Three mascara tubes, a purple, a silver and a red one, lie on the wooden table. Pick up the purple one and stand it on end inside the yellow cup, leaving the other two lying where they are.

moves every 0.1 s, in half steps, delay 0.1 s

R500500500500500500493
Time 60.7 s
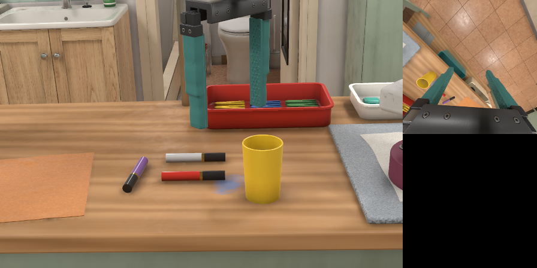C522 R507555404500600500427500432080

R497502512
R491508530497500499486
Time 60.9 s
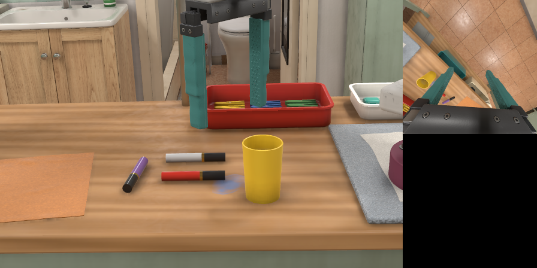C522 R506556405500600500427500432073

R484512553491500495500
R480516574484502494492
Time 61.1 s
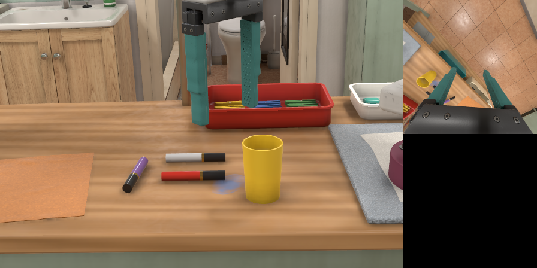C522 R505557410501600497427499432066

R477518587477506493500
R477518591473510492493
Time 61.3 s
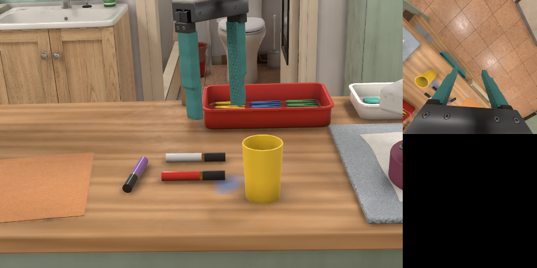C522 R502559420504599488425495434058

R474518594466514493500
R473518593463518496493
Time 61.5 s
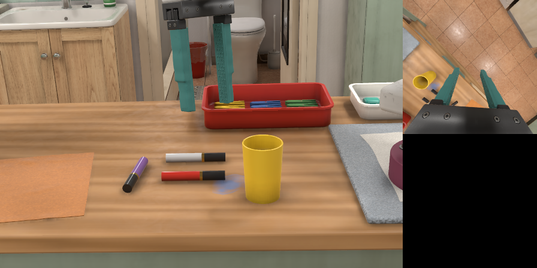C522 R499561430506597475422489439051

R471518593464520498500
R471518593465520500493
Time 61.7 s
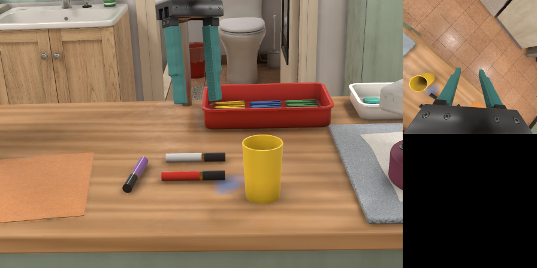C522 R496563440504592461417481447044

R472518595466522502500
R470518596467522505493
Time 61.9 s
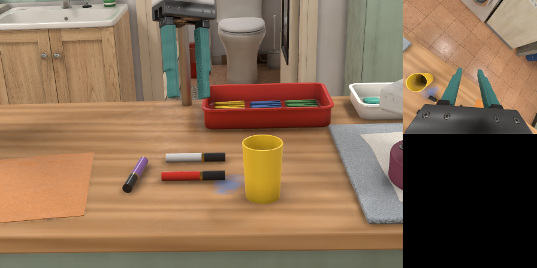C522 R493565450500586448413474457037

R468520597470522507500
R468522597472522506500
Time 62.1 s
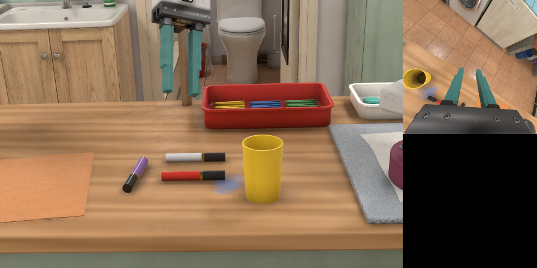C522 R489567461494578438411468468030

R470522596472522506500
R468524597474522505500
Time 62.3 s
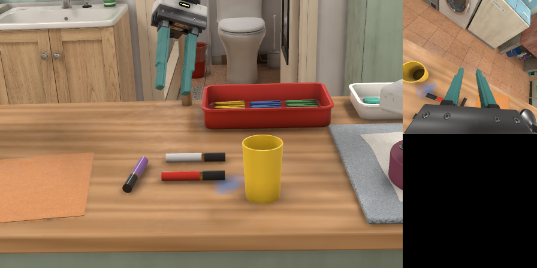C522 R486569472487571431409463480030

R470528596477522503500
R470532596478520501500
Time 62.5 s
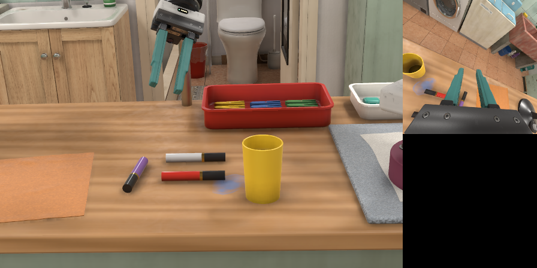C522 R482572482480564426409461491030

R469536594481518497500
R470540592482518493500
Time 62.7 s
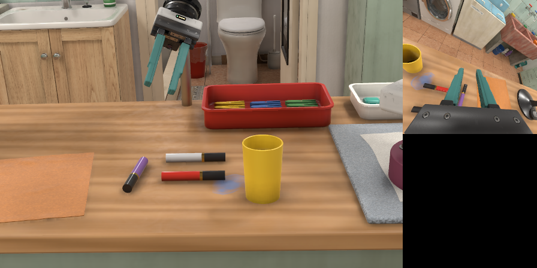C522 R479575493476558422408461500030

R472548586484518488500
R473556584486516482500
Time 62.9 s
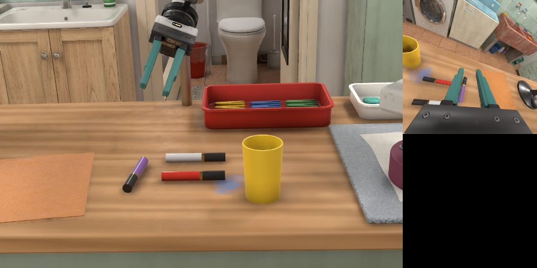C522 R476580503473554420407465508030

R474566570490516476500
R476574554493516470500
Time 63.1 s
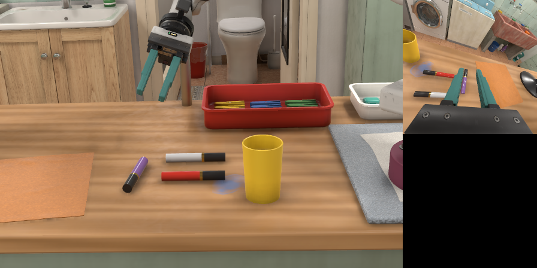C522 R473587511474552419404474514030

R477580532501514471500
R481586511507510475500
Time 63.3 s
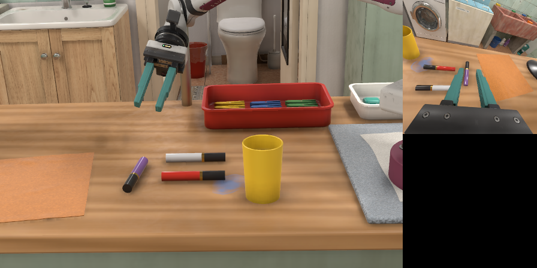C522 R471595515476555420403485519030

R485574496507506482500
R488554488506504489500
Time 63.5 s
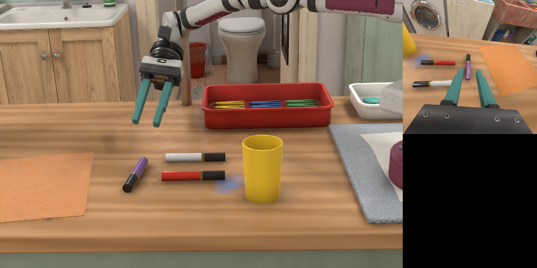C522 R469603515478558422403491521030

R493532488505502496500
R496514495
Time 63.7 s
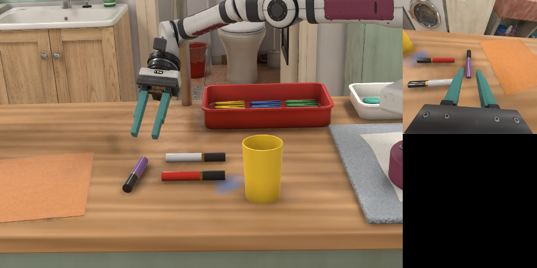C522 R469607514479559422403493521030

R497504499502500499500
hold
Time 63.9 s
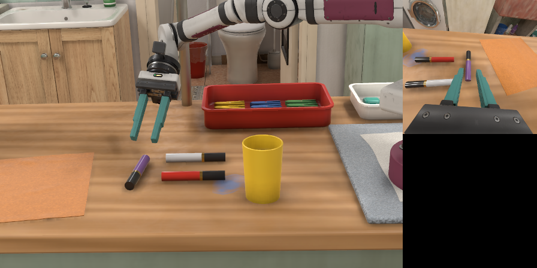C522 R468608514479560423403493521030

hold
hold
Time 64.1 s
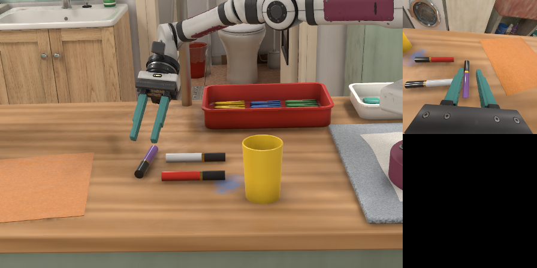C522 R468608513479560423403493521030

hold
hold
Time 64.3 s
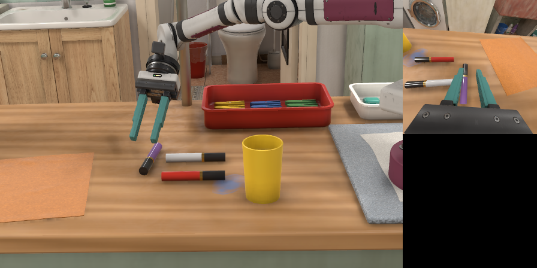C522 R468608513479560423403493521030

hold
R506504513502502499500
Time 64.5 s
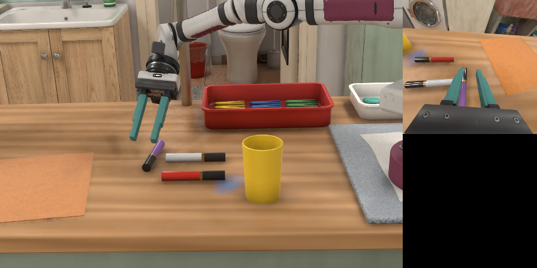C522 R468608513479560423403493521030

R509508526502504499500
R512512532504508500500
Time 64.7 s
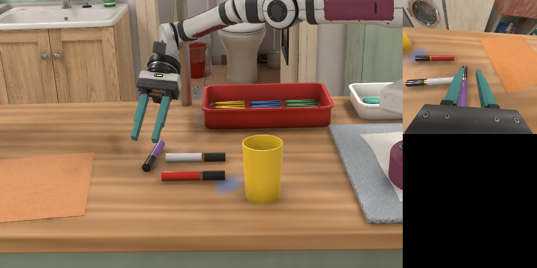C522 R469608516478561424403493523030

R511518535506512499500
R511526530504510500500
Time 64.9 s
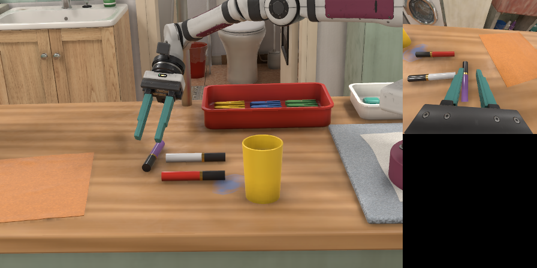C522 R471610520475562426404493527030

R508530523
R504528514502502499500
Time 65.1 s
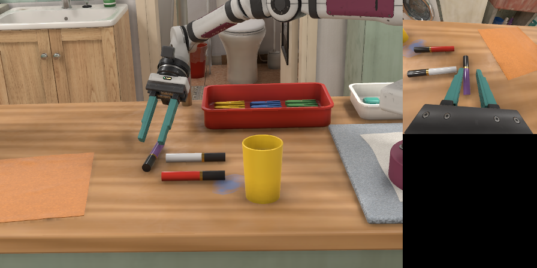C522 R472614522473563427404492528030

R502524505
R501518502
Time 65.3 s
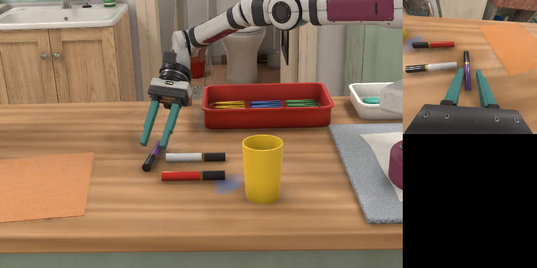C522 R472616523473563427405492529030

R501514502
hold
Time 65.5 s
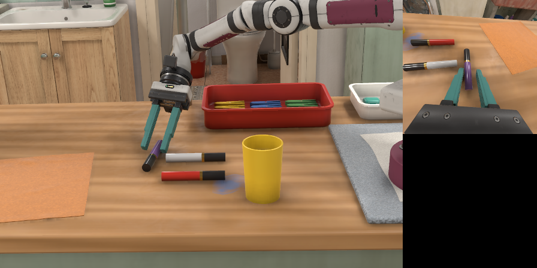C522 R472618523473563427405492529030

hold
hold
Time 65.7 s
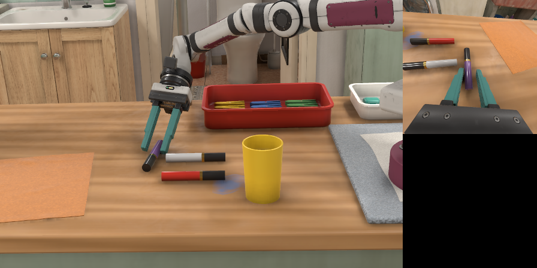C522 R472618523473563427405492529030

R501500508
R505500515
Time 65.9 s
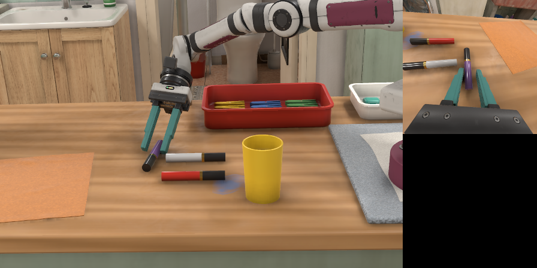C522 R472618524473563427405492529030

R508500518502502499500
R508500518
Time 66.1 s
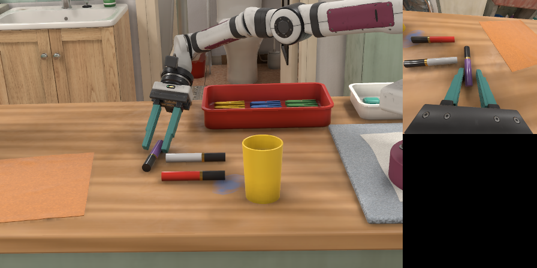C522 R473618526473564428405492529030

R506500515500502500500
R504502509
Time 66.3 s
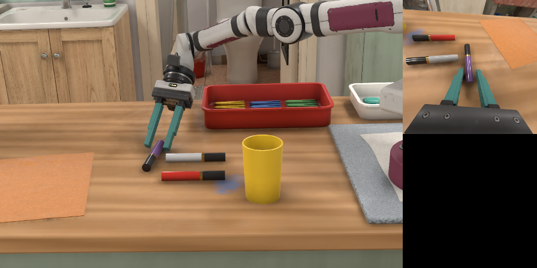C522 R474618528472564428405492530030

hold
hold
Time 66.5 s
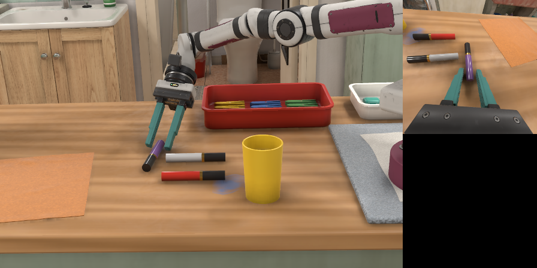C522 R474618528472564428405492530030

R500500500
R500500500500500500470
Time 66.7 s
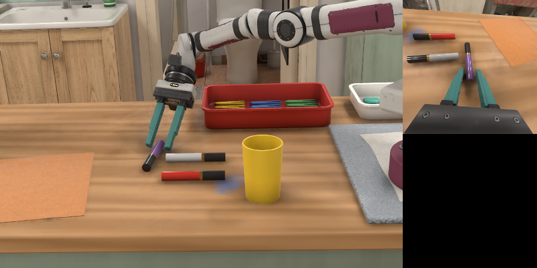C522 R474618528472564428405492530030

hold
hold
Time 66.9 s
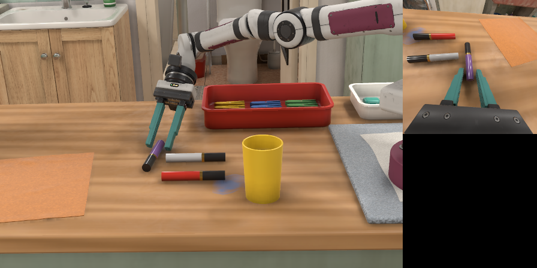C522 R474618528472564428405493530023

hold
hold
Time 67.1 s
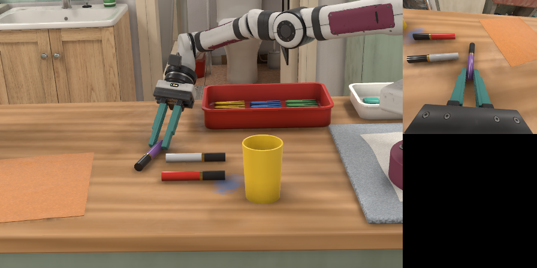C522 R474618528472564428405492530017

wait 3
R498482501501498502500
R496462502502496505500
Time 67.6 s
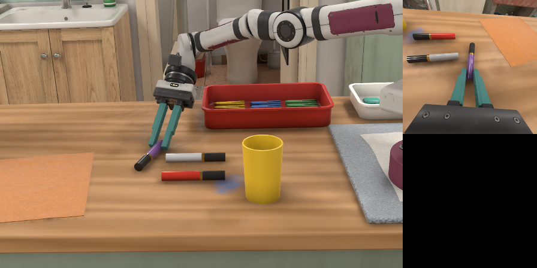C522 R474618528472564428405492530017

R495438498506488513500
R493418494511480521500
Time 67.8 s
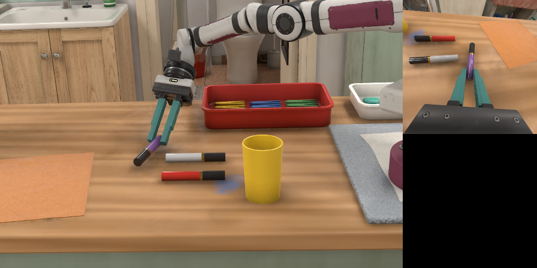C522 R473613529472564429405489528017

R498408486516468532500
R504406479520460541500
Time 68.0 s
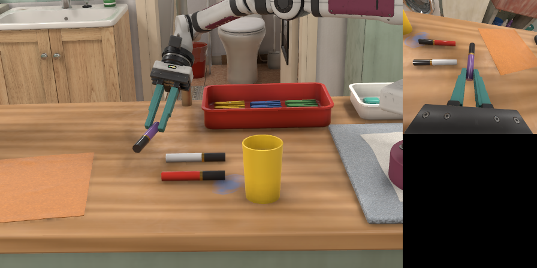C522 R472603528471565429404478519017

R510412472522454545500
R514420468522452545500
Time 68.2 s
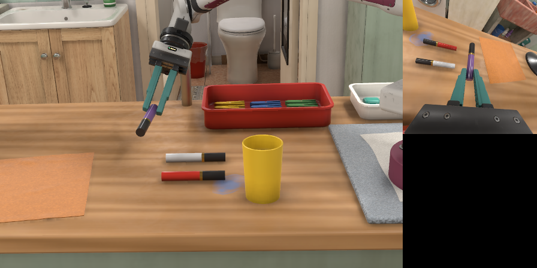C522 R473593525471566431408461501017

R519430463522452545500
R524436461522452545500
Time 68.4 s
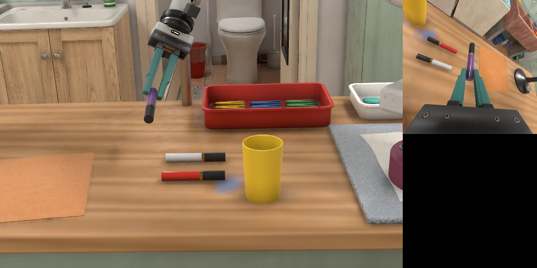C522 R474585522472567431417446482017

R528442459521452543500
R531448456521452543500
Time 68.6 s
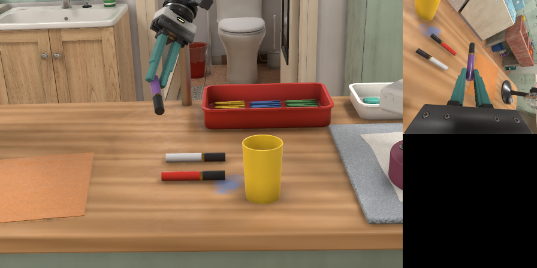C522 R477578517472568432432436464017

R535454454521450543500
R537458455521450543500
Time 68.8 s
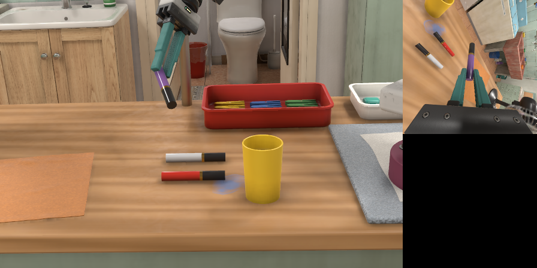C522 R481573513472569433451430448017

R541464454521450543500
R545468452522450545500
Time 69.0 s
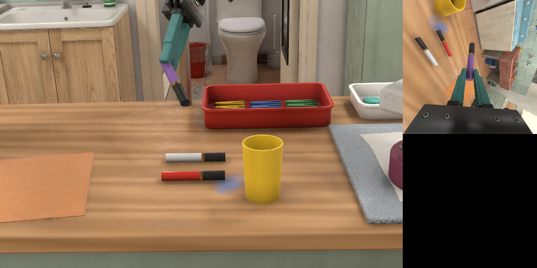C522 R485568508472569434474428436017

R547472453521450543500
R549478452522450541500
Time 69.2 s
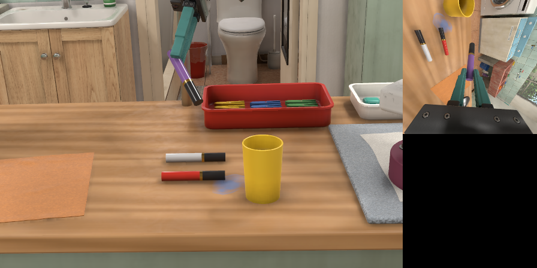C522 R490565503472570434499432427017

R553484451522448541500
R555486452522448541500
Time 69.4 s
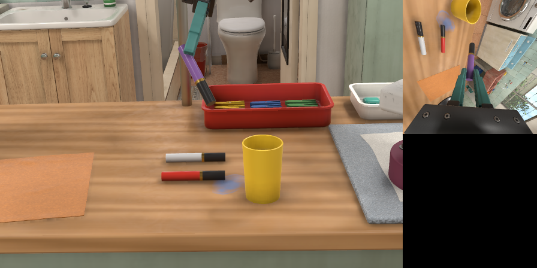C522 R495563498473572436523440423017

R556492454522448541500
R558498453522448541500
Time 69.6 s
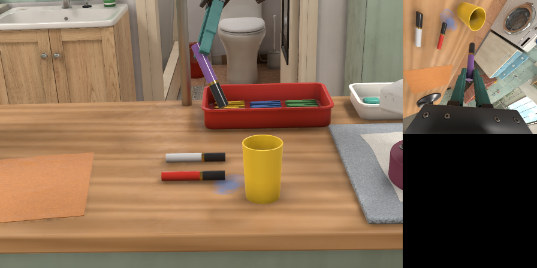C522 R501562492473573437546452425017

R561502454522448541500
R563508455521448539500
